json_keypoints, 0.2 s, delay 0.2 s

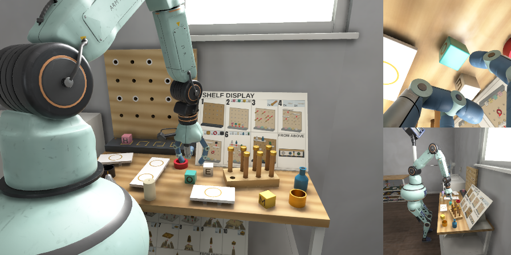R 397 -172 82, 8 -2 -100, 100 -4 8, 53, tips 0 29 103, 32 19 147, -32 18 147. Base. Camera -424 -311 502, 93 15 -33, 15 -99 -2
{"arm": {"points": [387.3, -170.3, 201.6, 360.8, -170.6, 79.1, 433.3, -173.8, 85.0], "thumb": [0.0, 28.7, 102.5], "index": [32.5, 18.7, 147.0], "middle": [-32.2, 18.3, 146.7]}, "base": [0.0, 0.0, 0.000]}

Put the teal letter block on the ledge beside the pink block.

{"arm": {"points": [387.5, -169.5, 167.4, 360.8, -169.6, 44.8, 433.8, -172.9, 50.8], "thumb": [0.0, 28.5, 102.0], "index": [33.3, 19.4, 147.8], "middle": [-32.3, 18.4, 146.6]}, "base": [0.1, -0.1, 0.000]}
